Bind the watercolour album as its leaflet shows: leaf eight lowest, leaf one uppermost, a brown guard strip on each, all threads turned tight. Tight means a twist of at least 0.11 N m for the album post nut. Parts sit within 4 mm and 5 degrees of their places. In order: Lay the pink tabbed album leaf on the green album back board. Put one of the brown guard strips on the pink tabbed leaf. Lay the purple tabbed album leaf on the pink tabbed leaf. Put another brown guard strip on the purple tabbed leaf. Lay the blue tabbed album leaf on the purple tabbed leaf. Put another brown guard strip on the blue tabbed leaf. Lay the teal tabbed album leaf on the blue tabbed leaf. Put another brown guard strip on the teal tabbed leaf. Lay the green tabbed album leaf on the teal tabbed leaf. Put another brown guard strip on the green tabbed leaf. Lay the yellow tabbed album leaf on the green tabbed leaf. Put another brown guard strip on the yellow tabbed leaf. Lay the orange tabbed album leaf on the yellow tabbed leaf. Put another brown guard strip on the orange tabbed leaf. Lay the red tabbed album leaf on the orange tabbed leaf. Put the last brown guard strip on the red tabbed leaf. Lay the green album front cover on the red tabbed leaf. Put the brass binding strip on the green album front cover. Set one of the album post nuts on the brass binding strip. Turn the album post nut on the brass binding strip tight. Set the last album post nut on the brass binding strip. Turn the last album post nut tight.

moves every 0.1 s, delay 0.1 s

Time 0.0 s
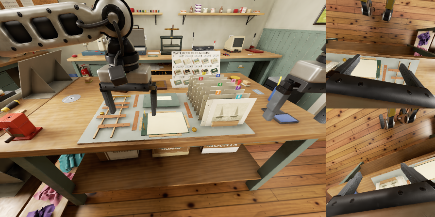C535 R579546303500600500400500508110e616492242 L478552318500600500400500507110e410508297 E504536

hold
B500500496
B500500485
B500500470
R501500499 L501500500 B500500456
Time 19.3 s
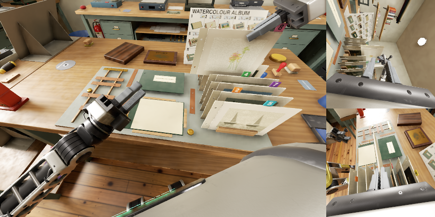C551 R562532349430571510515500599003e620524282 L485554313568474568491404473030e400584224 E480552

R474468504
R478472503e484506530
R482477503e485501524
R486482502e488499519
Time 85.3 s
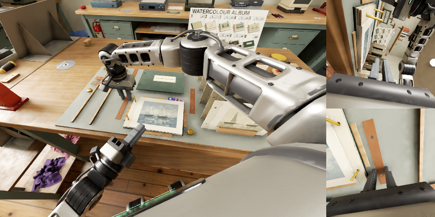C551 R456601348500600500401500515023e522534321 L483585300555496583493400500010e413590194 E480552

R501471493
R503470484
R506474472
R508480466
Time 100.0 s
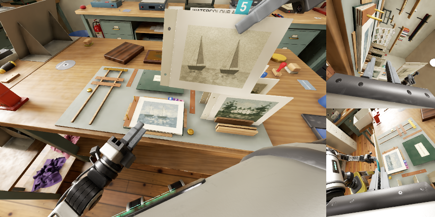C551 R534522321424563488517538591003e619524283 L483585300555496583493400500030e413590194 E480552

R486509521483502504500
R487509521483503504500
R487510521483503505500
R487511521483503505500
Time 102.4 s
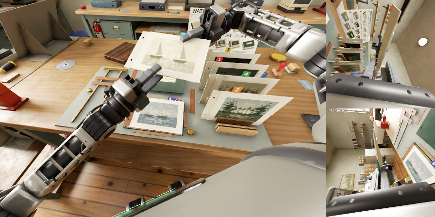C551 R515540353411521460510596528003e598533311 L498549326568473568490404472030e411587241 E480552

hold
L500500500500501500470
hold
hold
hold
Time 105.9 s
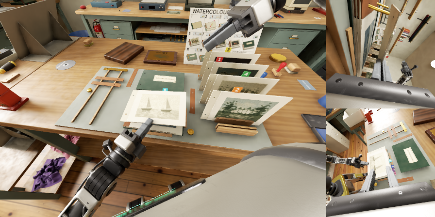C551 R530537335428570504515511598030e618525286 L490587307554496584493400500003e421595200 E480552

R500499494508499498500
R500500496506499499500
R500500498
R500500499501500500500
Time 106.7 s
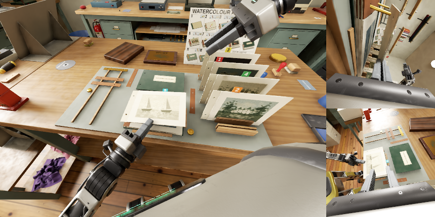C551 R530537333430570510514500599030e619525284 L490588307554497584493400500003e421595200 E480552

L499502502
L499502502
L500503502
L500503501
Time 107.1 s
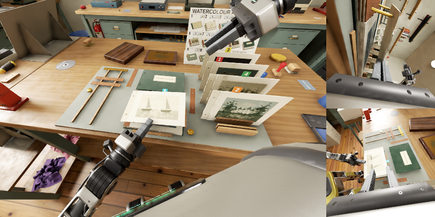C551 R530537333430570510514501599030e619525284 L489589308554497584493400500003e421595201 E480552

L500503501
L499503500500501500500
L500502500
L500501500
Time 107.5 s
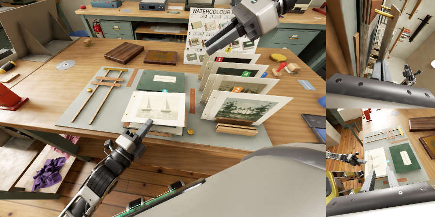C551 R530537333430570510514501599030e619525284 L489590308555497584493400501003e420595201 E480552

hold
hold
L500505500
L500511500
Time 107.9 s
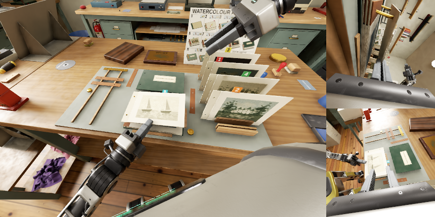C551 R530537333430570510514501599030e619525284 L489592308555497584493400501003e420595201 E480552

L500512500
L500510500
L500506500
hold
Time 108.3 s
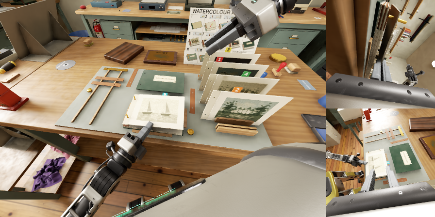C551 R530537333430570510514501599030e619525284 L489595308555497584493400500003e420595201 E480552

hold
L500500500500500500510
L500500500500500500507
hold
hold
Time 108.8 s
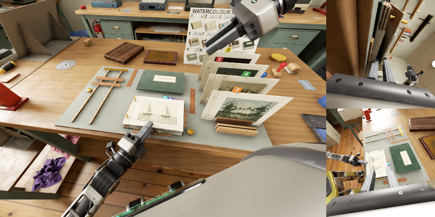C551 R530537333430570510514501599030e619525284 L489595308555497584493400501010e420595201 E480552

L496500494
L490501483
L487491479
L488475484
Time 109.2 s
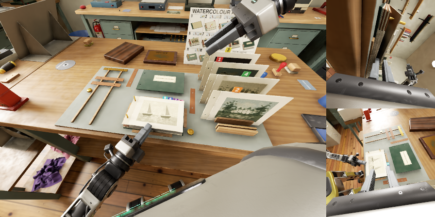C551 R530537333430570510514501599030e619525284 L486595303555497584493400501010e417592195 E480552

L486469498496500502500
R500500501 L479475516490501504500
L473484528486503505500
L470491532483504506500e451472552
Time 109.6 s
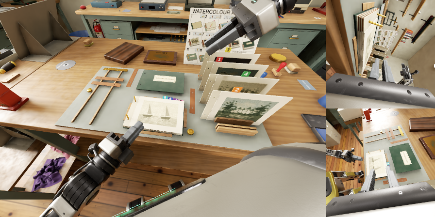C551 R530537333430570510514500599030e619525284 L478584305556507583497401511010e402586205 E480552

L468495533482503506500e456463551
L468496532483503507500e461457548
L467496532483503507500e469455544
L467495532483503506500e478458539
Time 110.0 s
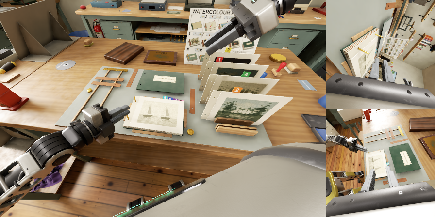C551 R530537333430570510514501599030e619525284 L462581322557538573510409539010e386568226 E480552

L468494531483503506500e488465535
L469495529483502507500
L471496524483501507500
L473497518483500507500
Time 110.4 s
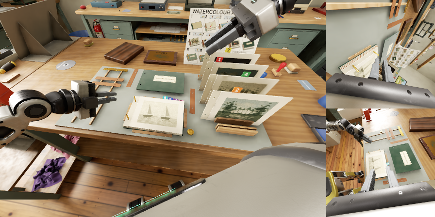C551 R530537333430570510514500599030e619525284 L448580334554561558520423561010e383556240 E480552

L474497512483499508500
L476499506483497509500
L479501500484495510500
L481503494486494511500
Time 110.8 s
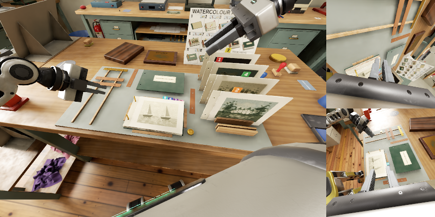C551 R530537333430570510514501599030e619525284 L438579337543580542526445579010e384549250 E480552

L481503491486494511500
L482503489486493511500
L483503489486493511500
L483503488486493511500
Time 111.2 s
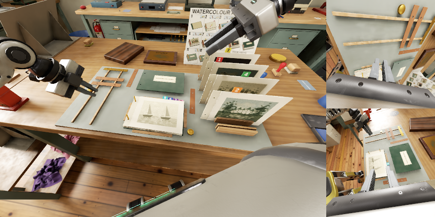C551 R530537333430570510514501599030e619525284 L430581333525593527524467591010e385544254 E480552

L484502488487493510500
L485501489487494510500
L486502490488495509500
L488501492490495508500
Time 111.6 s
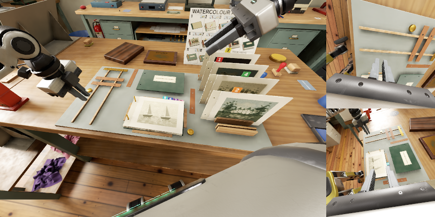C551 R530537333430570510514501599030e619525284 L423581328508599510519489598010e387540259 E480552

L490501493492496507500
L492500495494497505500
L495501496496498503500
hold
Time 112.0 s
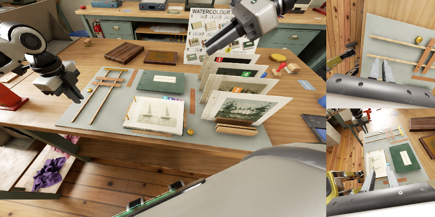C551 R530537333430570510514501599030e619525284 L419582325500600500514500599010e389538261 E480552

hold
hold
B500500496
B500500484
B500500468
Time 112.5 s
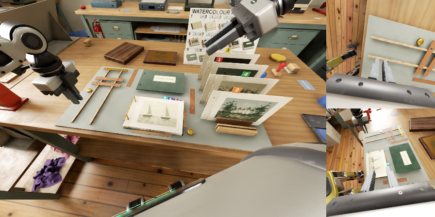C551 R530537333430570510514501599030e620525283 L419582325500600500514500599010e389538262 E480552

R502500500 L502499501 B500500453
B500500443
B500500436
L500500500 B500500434
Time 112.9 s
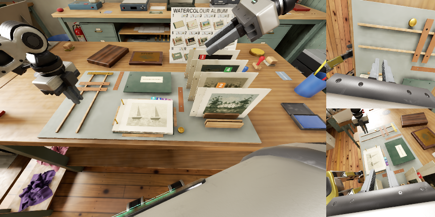C551 R531537333430570510514500599030e621525280 L420582326500600500514500599010e390538264 E480552

B500500436
B500500444
B500500456
B500500470
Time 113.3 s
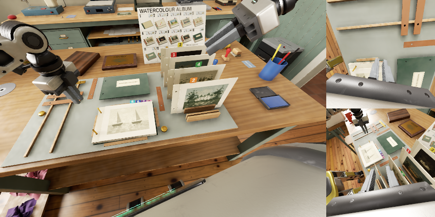C551 R531537333430570510514500599030e620525282 L420582326500600500514500599010e389538263 E480552

L499500499 B500500486
R498500500 L498500499
hold
hold
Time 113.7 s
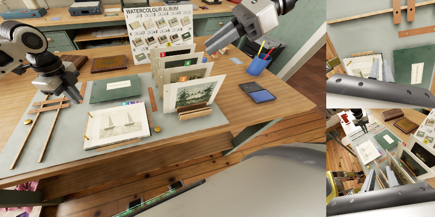C551 R530537333430570510514501599030e619525284 L419582325500600500514500599010e389538261 E480552

R501500500
hold
hold
L489501502500497500524
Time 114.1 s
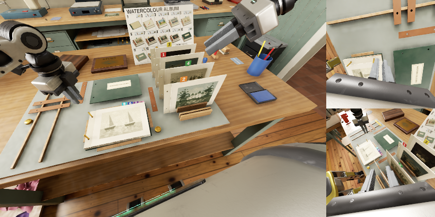C551 R530537333430570510514501599030e619525284 L419582325500600500514500599010e389538261 E480552

L477503504500495500500
L467504505500493500500
L461505506500491500500
L456506507500489500500
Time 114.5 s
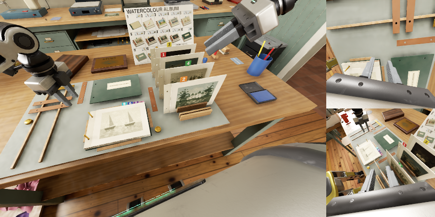C551 R530537333430570510514501599030e619525284 L408583327500600500505500600034e387538259 E480552

L454506508500489500500
L454506508500489500500
L455505508501489501500
L459506507501490501500
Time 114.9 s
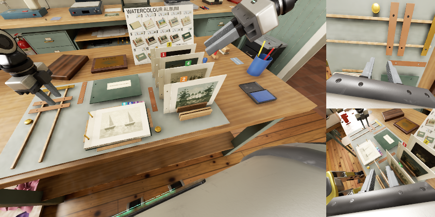C551 R530537333430570510514501599030e619525284 L388586330501600500488501599034e387537259 E480552

L465509505500492500500
L475515504500494500500
L485519503500496501500
L493518502
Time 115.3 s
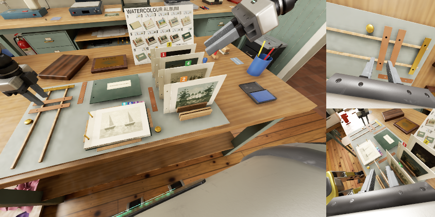C551 R530537333430570510514501599030e619525284 L374592333501600500476500597034e390538263 E480552

L498514501
L499509500
hold
hold
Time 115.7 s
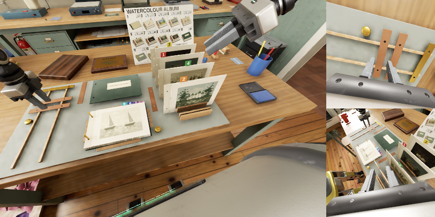C551 R530537333430570510514501599030e619525284 L373596333500600500476500597034e391540263 E480552

L501499500
hold
hold
hold
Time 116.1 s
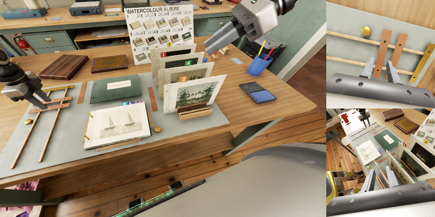C551 R530537333430570510514501599030e619525284 L373596333500600500476500597034e391540263 E480552

L499505500
L498509500500499500500
L499512500
L500512499
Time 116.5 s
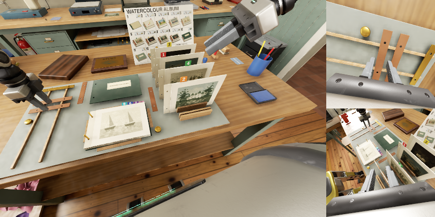C551 R530537333430570510514501599030e619525284 L372599333500600500475500597034e391541263 E480552

L500510499
L499507500
L500504501
L500502500
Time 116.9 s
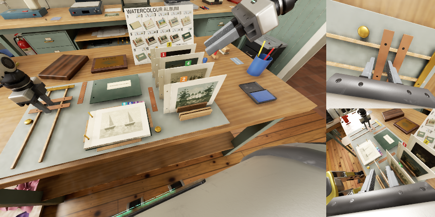C551 R530537333430570510514501599030e619525284 L372603333500600500475500597034e392543264 E480552

hold
hold
hold
L500500500500500500466
hold
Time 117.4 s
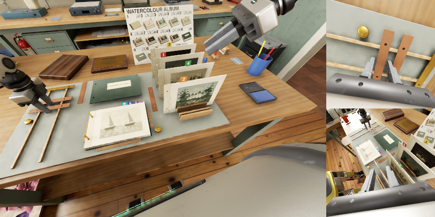C551 R530537333430570510514501599030e619525284 L372603333500600500475500597031e392543263 E480552

hold
hold
L500494500
L500485500
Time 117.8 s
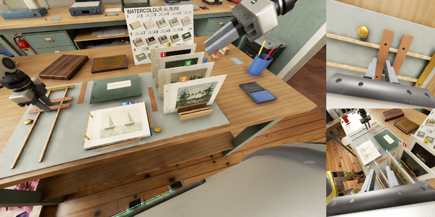C551 R530537333430570510514501599030e619525284 L372601333500600500475500597023e392543263 E480552

L503477499500503500500e494489495
L508473496500507500500e490487491
L513477493500511500500
L518487490500516499500
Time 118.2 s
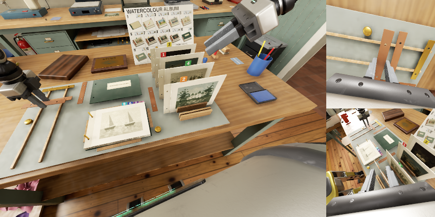C551 R530537333430570510514501599030e619525284 L377591331500600500488500599023e388538260 E480552

L521495489500518499500
L522498489500519500500
L522498489500519500500
L521497489499518499500
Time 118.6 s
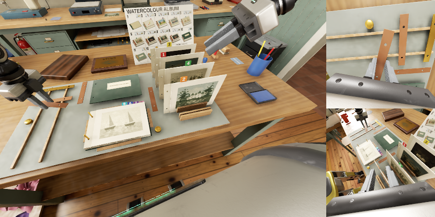C551 R530537333430570510514501599030e619525284 L385590326499600501514500599023e384539254 E480552

L521497489499518499500
L521497489500519500500
L521497489500519500500
L521497489500518500500
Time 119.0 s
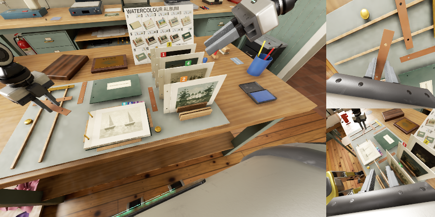C551 R530537333430570510514501599030e619525284 L395588321500600500542500591023e382539250 E480552

L521498489500518500500
L521497489500519499500e497497495
L521497489499519499500e498497497
L521497489500518500500e499498499
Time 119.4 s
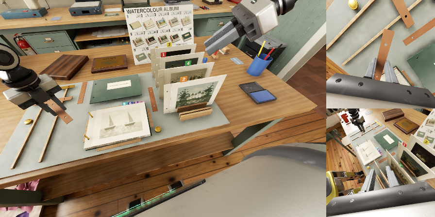C551 R530537333430570510514500599030e619525284 L404587316500600500566500575023e381539248 E480552

L522498489500518500500
L522497489500519500500
L521497489500519500500
L521497489500518499500
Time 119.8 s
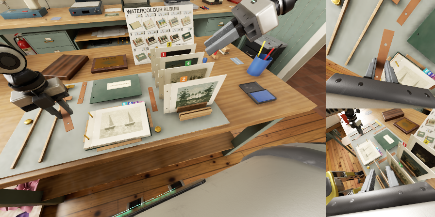C551 R530537333430570510514501599030e619525284 L413586311499600501585500553023e380539248 E480552

L520497489499517499500
L519497490499516500500
L516501492500514500500
L513507494500511500500
